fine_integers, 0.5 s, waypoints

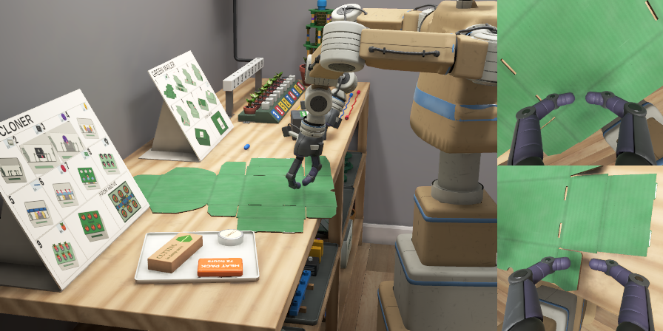R 370 -197 841, 41 27 -87, 10 -96 -25, 26, tips 0 -22 130, 0 20 131. L 397 31 827, 16 -12 -98, -61 -79 0, 15, tips 0 16 130, 0 -15 131. Base. Camera 439 1738 1409, 5 -95 -29, -100 -5 0
37039,-19711,84100,-27987,-660,-6258,2565,0,-2175,13017,0,2049,13052,39713,3082,82719,28951,-9910,2916,1462,0,1587,13032,0,-1534,13107,0,0,0

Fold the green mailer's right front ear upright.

36305,-19686,83146,-27993,-681,-6207,2562,0,-2169,13018,0,2039,13060,36476,3261,79451,29193,-9990,2071,1430,0,1596,13031,0,-1508,13101,-1,-10,-3
